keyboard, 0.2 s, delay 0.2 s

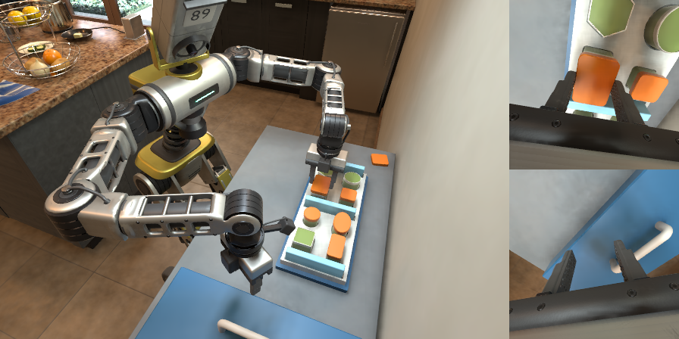R -20 602 324, 0 100 0, 57 0 -82, 55. L 204 673 675, 0 100 0, 93 0 -38, 51. Base. Camera 767, 0 68 74, 100 0 0

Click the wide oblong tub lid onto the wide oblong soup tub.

L> f7 x10
